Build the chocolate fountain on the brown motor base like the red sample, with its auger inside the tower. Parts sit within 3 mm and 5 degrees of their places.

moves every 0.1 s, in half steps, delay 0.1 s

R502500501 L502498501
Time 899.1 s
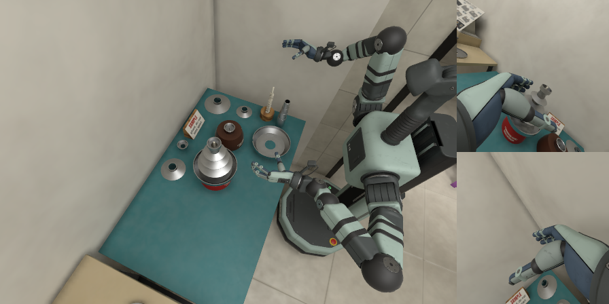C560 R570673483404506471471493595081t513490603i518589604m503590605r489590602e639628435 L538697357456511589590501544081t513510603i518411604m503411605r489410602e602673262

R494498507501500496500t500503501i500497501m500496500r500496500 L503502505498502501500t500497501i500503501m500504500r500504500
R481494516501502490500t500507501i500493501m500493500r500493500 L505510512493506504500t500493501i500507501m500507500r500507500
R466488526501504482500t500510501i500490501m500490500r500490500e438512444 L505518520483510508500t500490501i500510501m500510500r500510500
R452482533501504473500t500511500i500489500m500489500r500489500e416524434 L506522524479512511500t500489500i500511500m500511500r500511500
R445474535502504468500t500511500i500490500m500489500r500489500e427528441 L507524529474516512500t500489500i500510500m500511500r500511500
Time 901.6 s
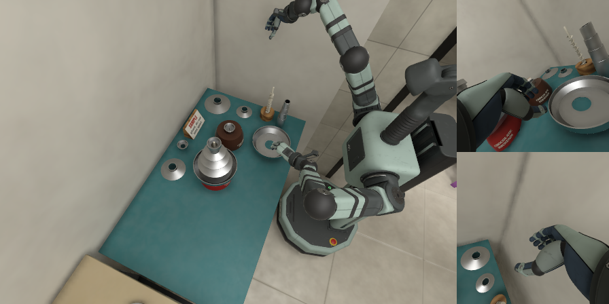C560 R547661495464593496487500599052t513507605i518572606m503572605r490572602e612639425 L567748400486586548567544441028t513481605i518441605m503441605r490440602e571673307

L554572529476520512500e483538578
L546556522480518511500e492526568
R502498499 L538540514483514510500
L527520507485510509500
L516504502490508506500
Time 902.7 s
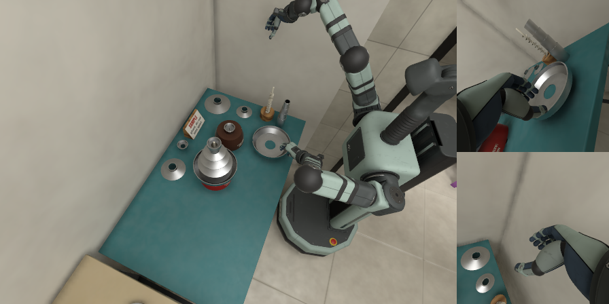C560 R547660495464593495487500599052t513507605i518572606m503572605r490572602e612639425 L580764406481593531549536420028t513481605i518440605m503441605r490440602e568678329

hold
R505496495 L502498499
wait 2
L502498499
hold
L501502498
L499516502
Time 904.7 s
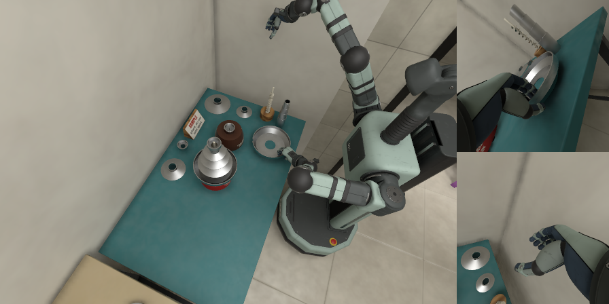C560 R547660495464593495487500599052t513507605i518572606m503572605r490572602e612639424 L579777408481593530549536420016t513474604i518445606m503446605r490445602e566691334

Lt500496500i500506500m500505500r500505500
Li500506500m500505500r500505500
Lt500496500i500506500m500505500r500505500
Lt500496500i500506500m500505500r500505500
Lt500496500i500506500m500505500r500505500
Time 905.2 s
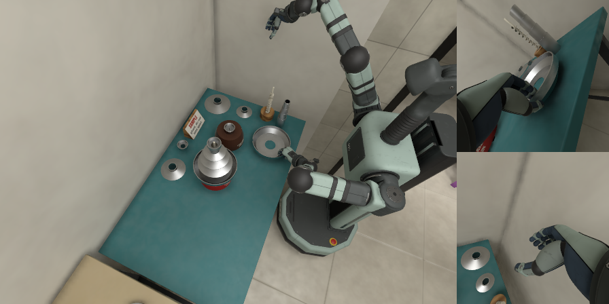C560 R547660495464593495487500599052t513507605i518572606m503572605r490572602e612639424 L579777408481593530549536420003t513469604i518453606m503453605r490452602e566691334

Lt500499500i500504499m500501500r500501500
Lt502485494i499511495m500504498r500503499
Lt504470484i498518491m500507495r501504498
L502496499t505466481i498517490m501508495r501505498
L502482499t504472486i499511494m501505497
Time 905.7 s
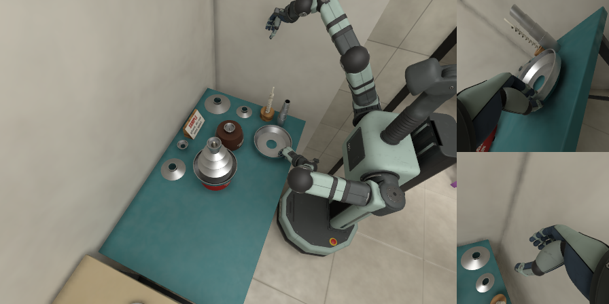C560 R547660495464593495487500599052t513507605i518572606m503572605r490572602e612639424 L579777408481594530549535420000t512469605i518459605m503457605r489455603e566691334

L500466500t504473486i498513493m501506497
L500462500i498515492m500507496
L502466499t503473485i496517491
L502478499t503470482i496519490m500509495r500505497
Lt504467479i498522488m500510494r500506497
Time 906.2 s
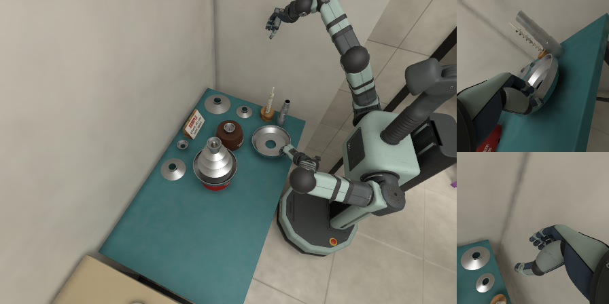C560 R547660495464593495487500599052t513507605i518572606m503572605r490572602e612639424 L579770408482594530549535420000t514466603i518455605m504457604r490456602e567685331

Lt503468480r500504498
hold
L501492498
L501474498501500502500
L494454498503500503500
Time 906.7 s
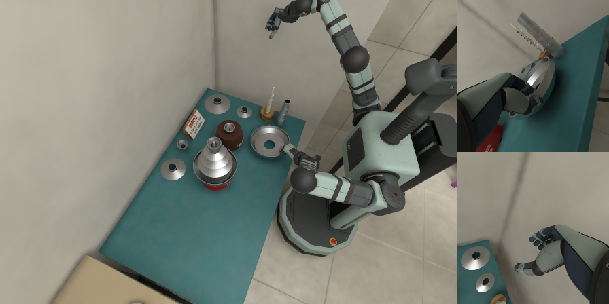C560 R547660495464593495487500599052t513507605i518572606m503572605r490572602e612639424 L579769407482594530549535420000t514465603i517455605m505457604r489457601e567683331

L475434500503502505500
L452420502503504505500
L438414508505502505500
L428416514
L422422521503496503500e519460474
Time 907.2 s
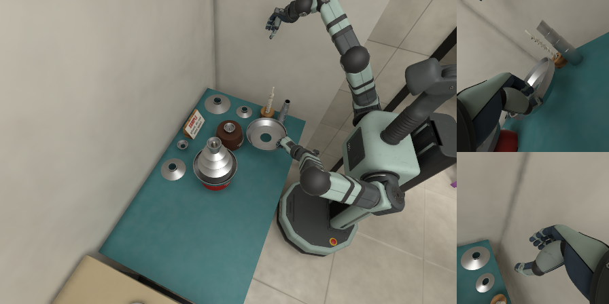C560 R547660495464593495487500599052t513507605i518572606m503572605r490572602e612639424 L570753408479592532546538420000t514465603i517455605m505457604r489457601e571670323

L417430526503494505500e514474487
L411446530503490505500e507490506
L404466533503488505500
L400494534503484503500t502469481
L407520529503484505500
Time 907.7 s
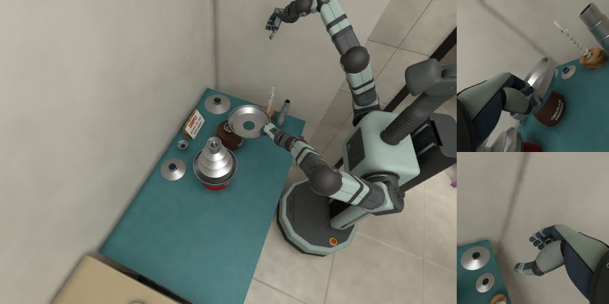C560 R547660495464593496487500599052t513507605i518572606m503572605r490572602e612639425 L543738417474591532551541425000t514465603i517455605m505457604r489457601e573665324

L428536522503486505500
L450536516503490503500
L469526508503492503500
L482514506
L493504502501498502500
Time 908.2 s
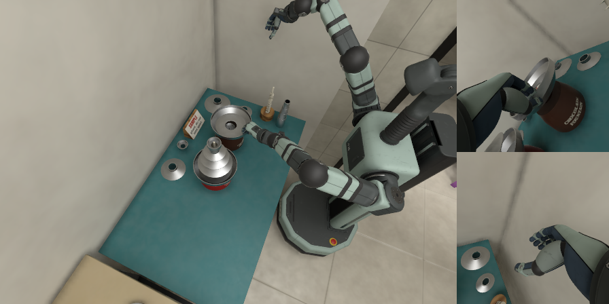C560 R547660495464593495487500599052t513507605i518572606m503572605r490572602e612639424 L528745422470590530558543431000t514465603i517455605m505457604r489457601e570673331

hold
hold
L505508497499498502500
L509518496
L507522496499500502500
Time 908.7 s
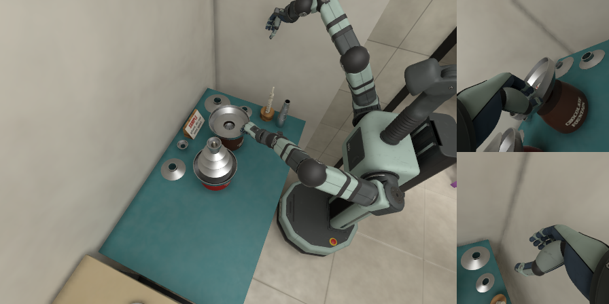C560 R547660495464593495487500599052t513507605i518572606m503572605r490572602e612639425 L527747422469590530559543431000t514465603i517455605m505457604r489457601e570674333

L503518497
L501520498
L502520501t501469481m499510494r501504498
L502520499
L501516498
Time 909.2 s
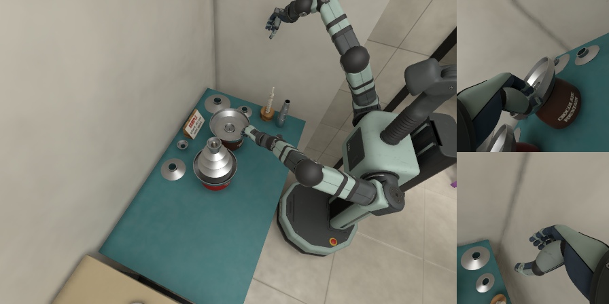C560 R547660495464593495487500599052t513507605i518572606m503572605r490572602e612639425 L528753422469590529558543431000t514465603i517455605m505457604r489457601e569677334

L501508498
Lm501509495
hold
hold
L502498499t499483493i499512495m498505497r500502499
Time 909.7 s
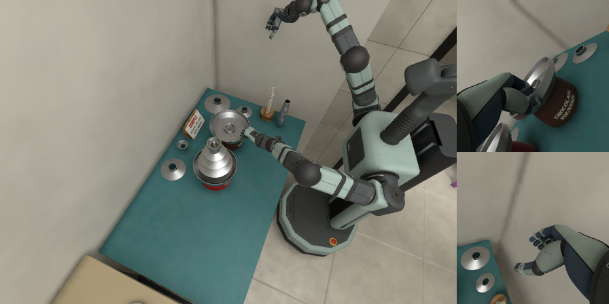C560 R547660495464593495487500599052t513507605i518572606m503572605r490572602e612639425 L528755422468590529558543431000t514465603i517455605m507457604r490457601e569679335

Lt499500500i499500500m498501500r500500501
Lt500501500i500499500m498500500r500499500
Lm499499500
Lt500500499i501500499m500499499r500499499
Lt500500499i500500499m500499499r500498500
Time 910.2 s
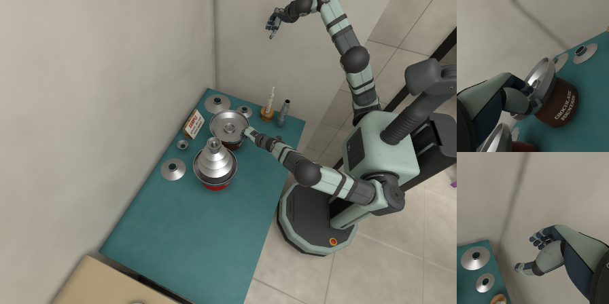C560 R547660495464593495487500599052t513507605i518572606m503572605r490572602e612639425 L528755422468590530558543431001t514468604i517453606m504455605r489456602e569679335

Lt500504500i500495500m500494500r500494500
Lt499510501i500490500m499489500r500492500
Lt499512501i500489500m499489501r500491500
Lt499507501i500494500m499493501r500492500
hold
hold
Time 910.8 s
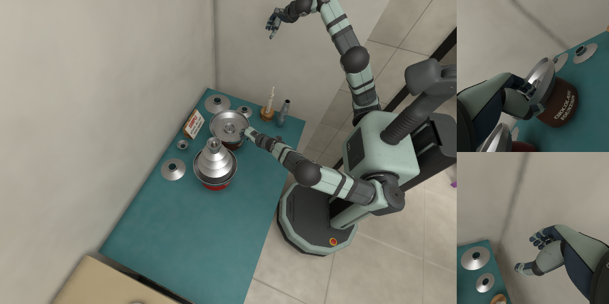C560 R547660495464593495487500599052t513507605i518572606m503572605r490572602e612639425 L528755422468590530558543431023t513478604i517443605m504444605r489445602e569679335

L501486498e498502493
L502466499
L504444491t500503500i500497500m500497500r500497501
L508428477t500506500i500494500m500493500r500493501
L512416462t500509500i500491500m500490500r500490500
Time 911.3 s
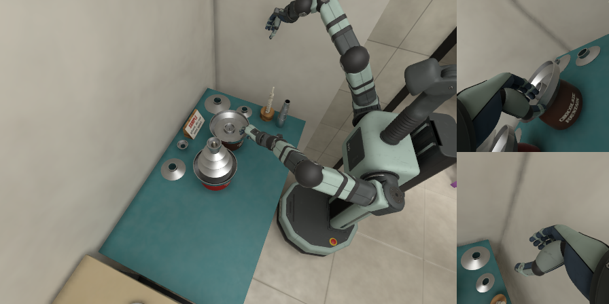C560 R547660495464593495487500599052t513507605i518572606m503572605r490572602e612639424 L528749422468590530558543431023t513479605i517442605m503443605r489443602e569676332

L516410446500498500500t500511500i500489500m500489500r500489500
L519408437t500512500i500489500m500489500r500489500
L520406431t500512500i500489500m500489500r500489500
L522408433t500510500i500491500m500491500r500491500e541450424
L521408435e545458423
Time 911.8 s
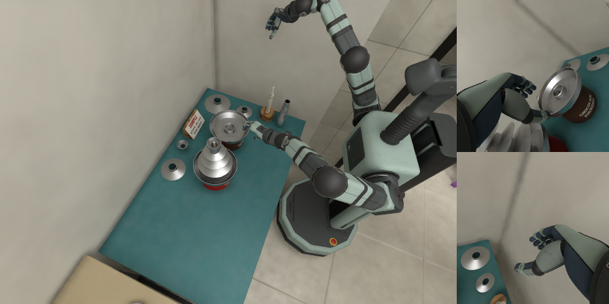C560 R547660495464593495487500599052t513507605i518572606m503572605r490572602e612639425 L532726408467590529559544432053t513493605i517427605m503427606r489427602e577658316

L521406437e549462426
L521404437500502500500
L520408439
R502500499 L517416442
L514430456
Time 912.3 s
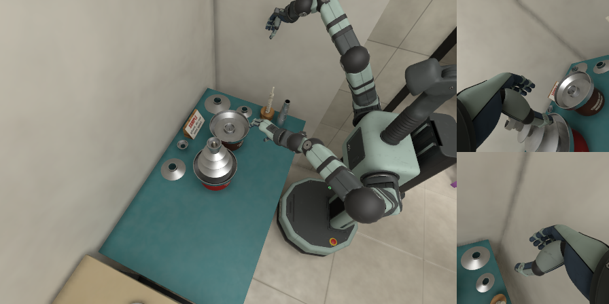C560 R547660495464593495487500599052t513507605i518572606m503572605r490572602e612639425 L537700390468590530558544431065t513500605i517422605m503422605r489421602e594648294

L511448468
L507470481
hold
L502496499
hold
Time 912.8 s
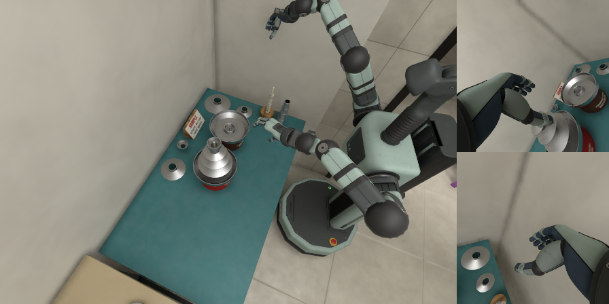C560 R547660495464593496487500599052t513507605i518572606m503572605r490572602e612639425 L539690384468590529558543431065t513500605i517422605m503422605r489421602e598646289

L502498501
hold
hold
B505505505
B513515512
B522526521
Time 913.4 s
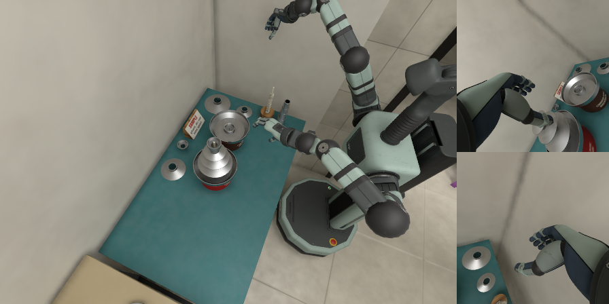C560 R546660493464593495486500599052t513507605i518572606m503572605r490572602e611639424 L538690383467590529559543432065t513500605i517422605m503422605r489421602e598646288

B528535528
B535544535
B538549539
B539549540
L508496502500502500500 B538548539
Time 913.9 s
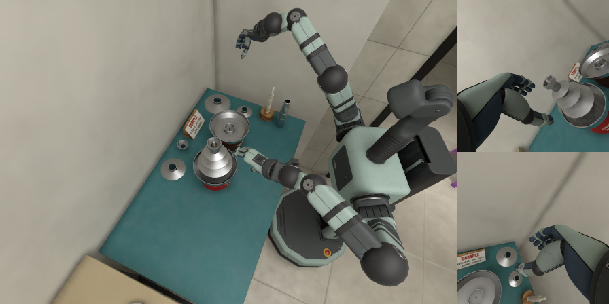C560 R507660453465593491473500596052t513507605i518572606m503572605r490572602e582639394 L515691343464590525568543440065t513500605i517422605m503422605r489421602e588646258

B537545537
B532540533
B525531526
B518522518
B509510508
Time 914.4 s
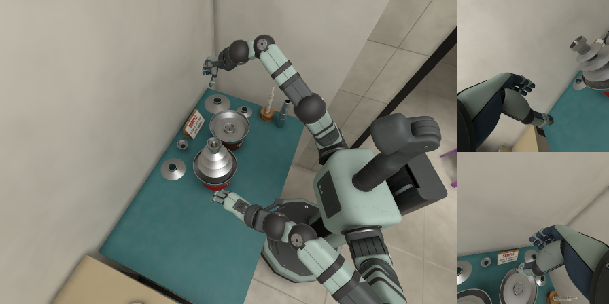C560 R482660418466593487463499593052t513507605i518572606m503572605r490572602e562639368 L501691309462590521573543448065t513500605i517422605m503422605r489421602e583646233

hold
hold
hold
hold
hold
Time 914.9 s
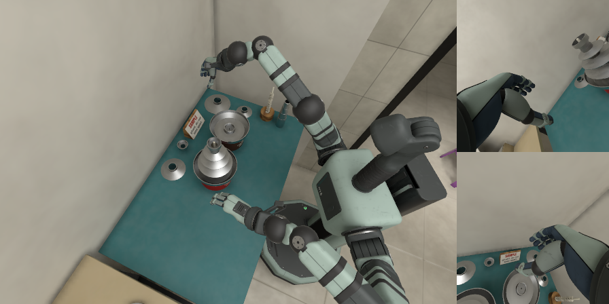C560 R482660419466593486463500593052t513507605i518572606m503572605r490572602e562639367 L501690310462590521573543448065t513500605i517422605m503422605r489421602e583646233

hold
hold
hold
hold
hold
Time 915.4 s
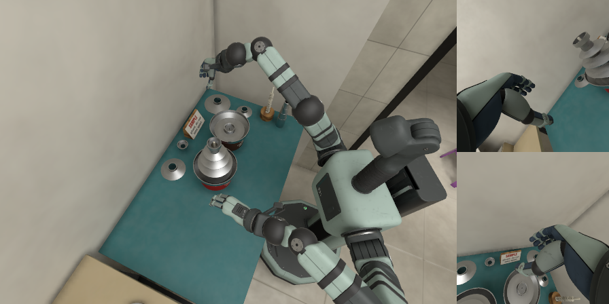C560 R482660419466593487463500593052t513507605i518572606m503572605r490572602e562639367 L501690310462590521573543448065t513500605i517422605m503422605r489421602e583646233

hold
Rt500497500i500503500m500502500r500497500
Rt500491500i501510500m501507500r500482494
Rt500486499i502512500m501513500r501468479
Rt500485499i502511499m502515500r502466460
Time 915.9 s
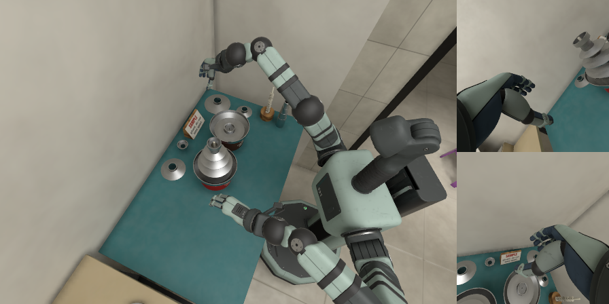C560 R482660419466593487463500593062t513503605i518578606m504576605r490562600e562639367 L501690310462590521573543448065t513500605i517422605m503422605r489421602e582646233

Ri501508499m501512500r502480462
Ri501505499r501492476
hold
Rr500500495
hold
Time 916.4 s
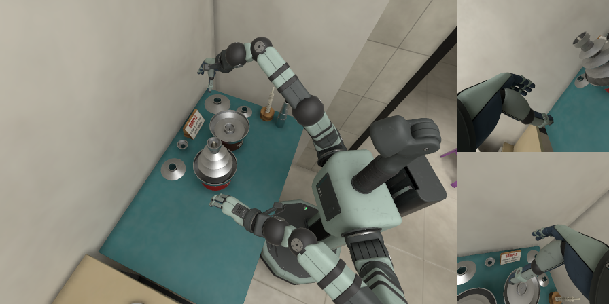C560 R482660419466593487463500593081t513490603i520589604m505590606r492533558e562639367 L501690310462590521573543448065t513500605i517422605m503422605r489421602e582646233

R505500505500502500500t500506501i500498501m500497500
R513506520500508500500t500510501i500495501m500494500
R523514537498514499500t500512501i500491501m500491500
R533520554499524498500t500512500i500490500m500489500
R540526567499530496500t500505500i500490500m500489500
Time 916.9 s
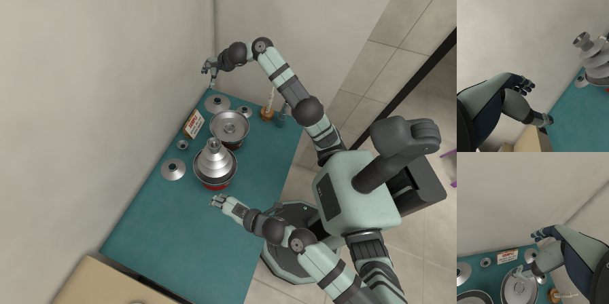C560 R485663426466593489472501596066t513502605i520580606m505581606r492534555e561640367 L501690309462590521573543448065t513500605i517422605m503422605r489421602e582646233

R547528572499536496500t500505500i500496500m500494500
R552528570497538495500i500496500m500496500
R556528562497538495500t500505500i499500500m500500499
R557528557497536495500t500511499i500496500m500496499r500500499
R560528553498536493500t499500500i500499500m500498500r500499500
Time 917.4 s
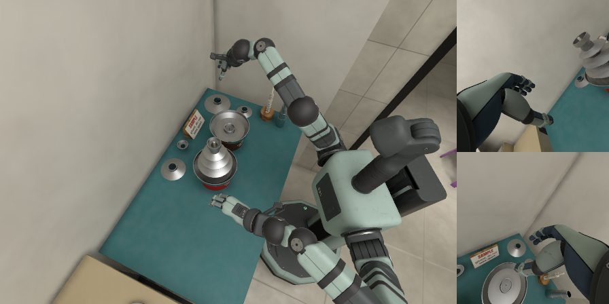C560 R499671444468595498505504600052t513510604i520574606m505574605r492534555e558642368 L501690310462590521573543448065t513500605i517422605m503422605r489421602e582646233

R563530550500538494500t500497500i500498500
R569532545500538494500r500500501e476520498
R570534539500538494500i500499500
R575536538500538494500t500499500
R576538534500536494500
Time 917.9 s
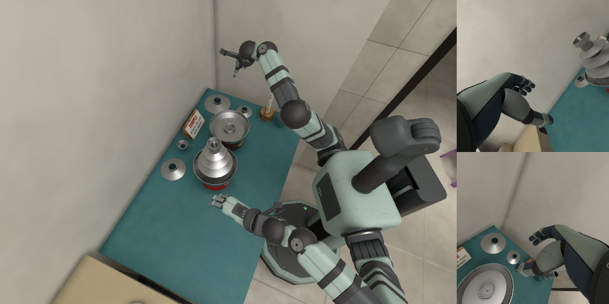C560 R514679455473596506536504593052t513507604i520572606m505572605r492534556e554645368 L501690310462590521573543448065t513500605i517422605m503422605r489421602e582646233

R581540532502538494500
R582544526501538496500
R581544521501538496500
R584548520503538497500e472530503
R585552516503538497500
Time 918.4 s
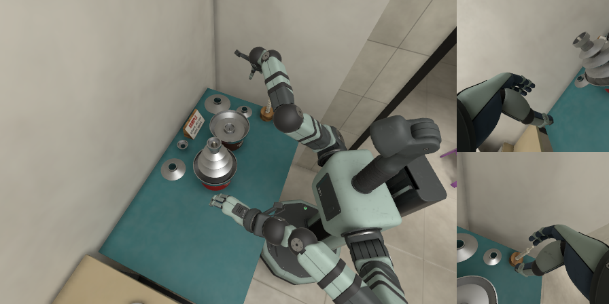C560 R538692463481597516568501573053t513507605i520572606m505572605r492534556e548651368 L501690310462590521573543448065t513500605i517422605m503422605r489421602e582646233

R586556512503536497500
R586560510502536499500
R587564506502538499500
R584566502502538501500e475530518
R581566499504538501500
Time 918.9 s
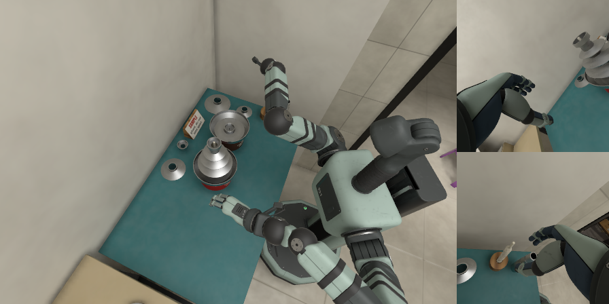C560 R558706466488597523587499549053t513507605i520572606m505572605r492534556e543657370 L501690310462590521573543448065t513500605i517422605m503422605r489421602e582646233

R580570494504538501500
R573570490504536501500
R563562488502534501500
R551550489502532501500
R536536489502526501500
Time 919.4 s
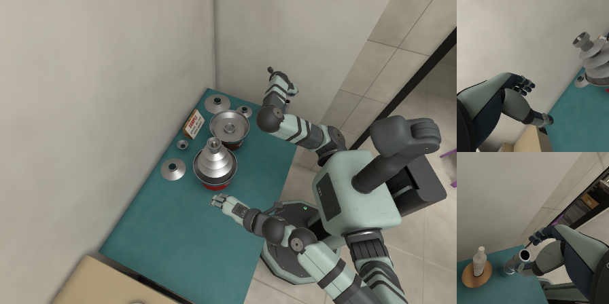C560 R577724464495596528598500518053t513507605i520572606m505572605r492534556e538663377 L501690310462590521573543448065t513500605i517422605m503422605r489421602e582646233

R525520490502520501500
R515506491500516500500
R508496494500512500500
hold
hold
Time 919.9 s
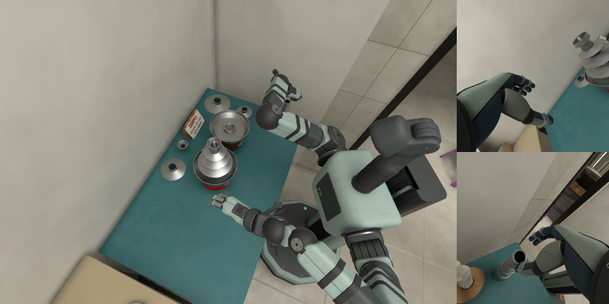C560 R581727462499596529600500502053t513507605i520572606m505572605r492534556e538664380 L501690310462590521573543448065t513500605i517422605m503422605r489421602e582646233

R502498499
hold
R502502501
R499514504499502502500
R498528506e492516514
R499538504
R499540502t500502500i500498500m500498500
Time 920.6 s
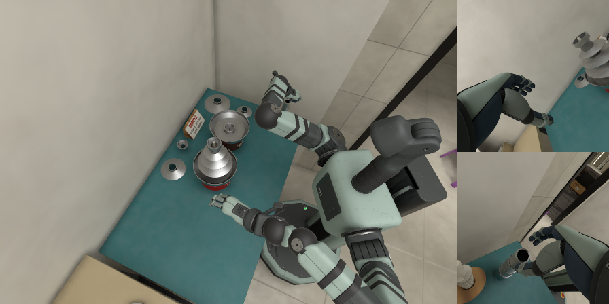C560 R581732463499596529600500502053t513507604i520572606m505572605r492534556e536666383 L501690310462590521573543448065t513500605i517422605m503422605r489421602e582647233

R502532499i500499500m500499500
R503522497t500507500i500497500m500497500r500500499
Rt500502500i500499500r500499500
R502502499t500503500i500498500r500500499
Rt500499500i500500499r500500501
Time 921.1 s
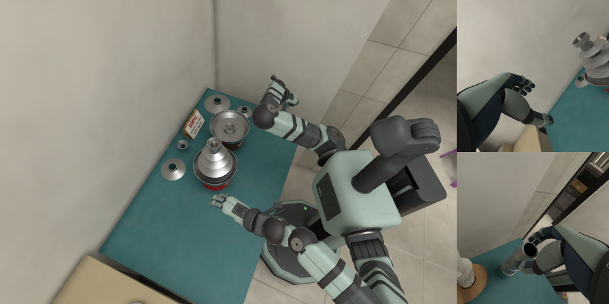C560 R581738463499596529600500502045t513511605i520569606m505569605r492534555e535669384 L501690310462590521573543448065t513500605i517422605m503422605r489421602e582646233

Rt500503500i500496500m500496500
Rt500504500i500495500m500495500
Ri500495500m500495500
Rt500504500i500495500m500495500r500500499
Rt500504500i500495500m500495500
Rt500504500i500495500m500495500
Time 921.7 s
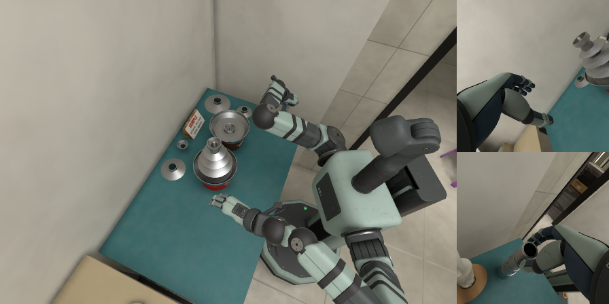C560 R581738463499596529600500502034t513516605i520562605m505562605r492534555e535669384 L501690310462590521573543448065t513500605i517422605m503422605r489421602e582646233

Rt500504500i500495500m500495500
Rt500501500i500495500m500495500
Ri500499500m500499500
Rt500507499i500498500m500498499
Rt501514497i499497499m500496498r500500498
Rt501517496i499494498m500494497
R502488501t501515497i499493498r500500497
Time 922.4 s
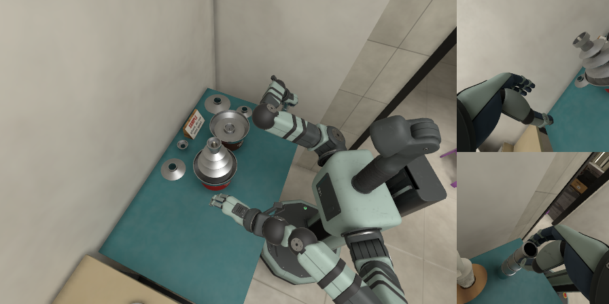C560 R581738463499596529600500502028t513518605i520559606m505558605r492534555e535669384 L501690310462590521573543448065t513500605i517422605m503422605r489421602e582646233

R502472501t501512497m500494498
R502462501t501510498r500500498
R501462498r500500498
R502474499t501512497r500500498
R502488499t501514497i499492499m500493499r500500498
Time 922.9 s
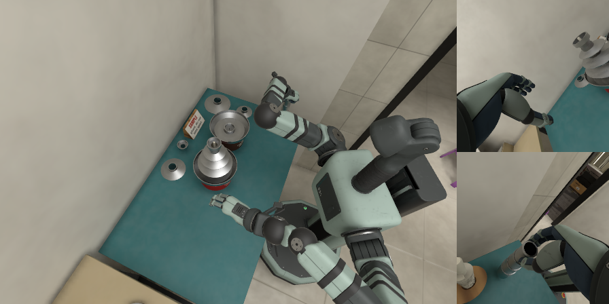C560 R580731463499596529600501502027t513519604i520559605m505558605r492534551e537665383 L501690310462590521573543448065t513500605i517422605m503422605r489421602e582646233

Rt501515496i499492498m500493498r500501498
Rr500501498
Rr500501498
R502494499500494500500
R501490496501486498500
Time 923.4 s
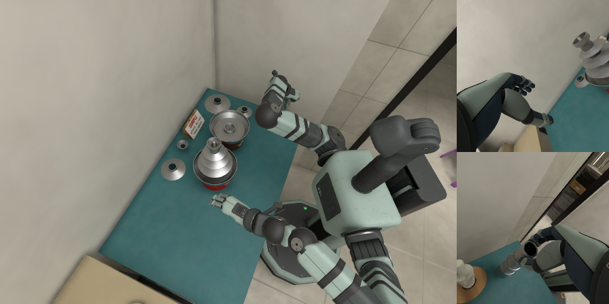C560 R580730463499596529600500502027t513519604i520558605m505558605r492535548e537665382 L501690310462590521573543448065t513500605i517422605m503422605r489421602e582646233

R500488494502478499500
R496486491502470501500r500501499e495508465
R494484490502464501500
R490484489502462499500
R488484491504460499500
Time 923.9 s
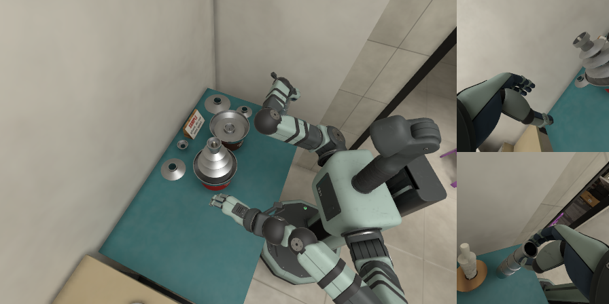C560 R579727462492595529596499527027t513519604i520558605m505557605r491536547e537666374 L501690310462590521573543448065t513500605i517422605m503422605r489421602e582646233

R486482492504460501500
R483480493502460501500
R481478495502460499500
R481476495502462499500
R478472496502462501500
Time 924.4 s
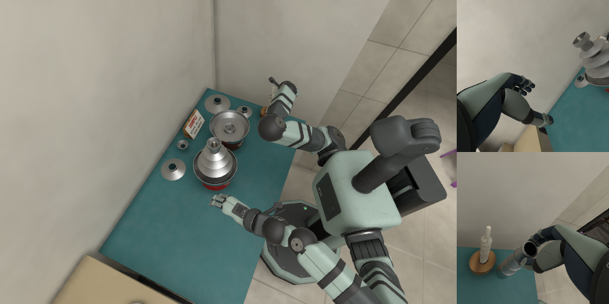C560 R573722460483595527580497560027t513519604i520558605m505557605r492536547e540662366 L501690310462590521573543448065t513500605i517422605m503422605r489421602e582646233

R475470500502460501500e517478484
R473468501504460501500
R471468501504460501500
R470466503502460501500
R468462504502460501500
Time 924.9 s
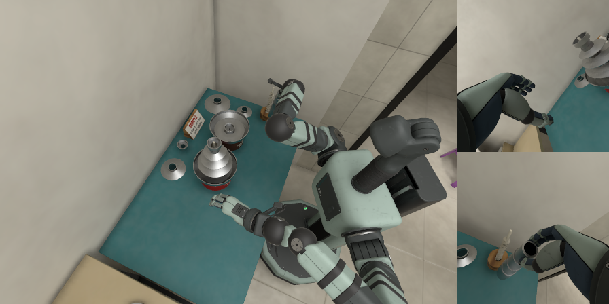C560 R566715460474594522553495585027t513519604i520558605m505557605r492536547e546654364 L501690310462590521573543448065t513500605i517422605m503422605r489421602e582646233

R466460503504460501500
R464460505504460499500
R462460504502460499500
R460458504502460501500
R456458503502460501500e523476514
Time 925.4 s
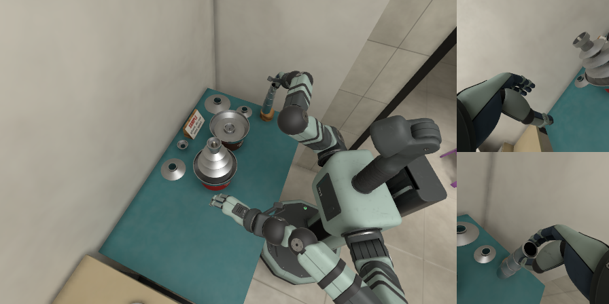C560 R555705460469594513519493598027t513519604i520558605m505557605r492536547e555645365 L501690310462590521573543448065t513500605i517422605m503422605r489421602e582646233

R454458502502460501500
R450460501502460501500
R446460500504460501500
R445462496504462501500
R442468491504462501500
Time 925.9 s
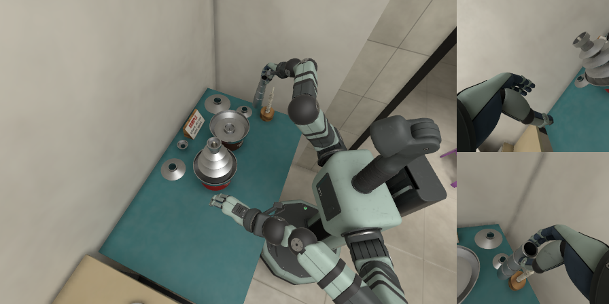C560 R542694461466594504483490598027t513519604i520558605m505557605r492536547e561639370 L501690310462590521573543448065t513500605i517422605m503422605r489421602e582646233

R438474486504460501500
R434486476502460501500
R432498468502460501500
R432516453504460501500e485510502
R433534441504462501500
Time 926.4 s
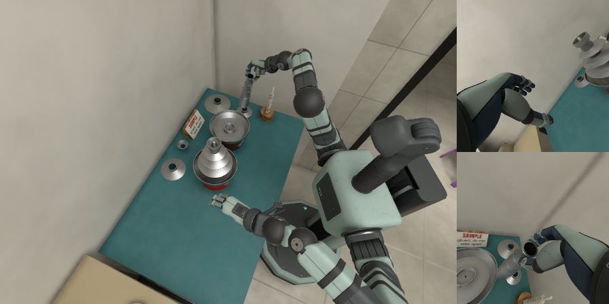C560 R524691455467594494449488585026t513519604i520558605m505557605r492536547e562638374 L501690310462590521573543448065t513500605i517422605m503422605r489421602e582646233

R442550431502466499500
R456556432502472501500
R470550440502476501500
R483536454502482501500
R491520471502486501500
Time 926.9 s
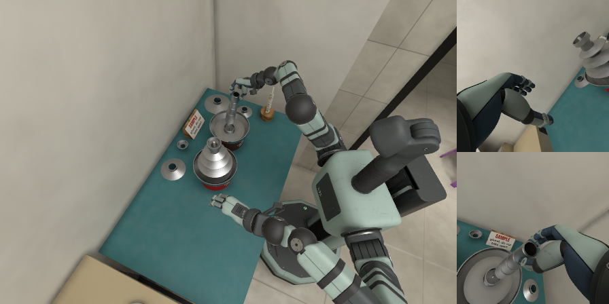C560 R511704438470595487428486568026t513519604i520558605m505557605r492536547e557642369 L501690310462590521573543448065t513500605i517422605m503422605r489421602e582646233

R496506482500488500500
R500498492500492500500
R501496496500496500500
R502498499
hold
